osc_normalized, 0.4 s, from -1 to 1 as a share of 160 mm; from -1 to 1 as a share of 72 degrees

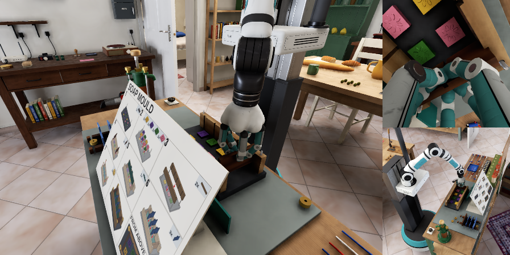R 466 378 108, 1 0 -100, 0 100 0, 9, tips 0 -8 143, 10 -8 144, 6 14 145, -7 14 146, -10 -8 144. Base. Camera 782 674 441, -43 -74 -52, -86 50 0

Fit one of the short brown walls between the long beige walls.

[0.001, 0.003, -0.134, 0.000, 0.000, 0.000, 0.81, 0.000, 0.000, 0.000, 0.006, 0.000, 0.001, 0.000, 0.000, 0.000, -0.007, 0.000, 0.000, 0.000, 0.000, 0.000, 0.000, 0.000, 0.000]
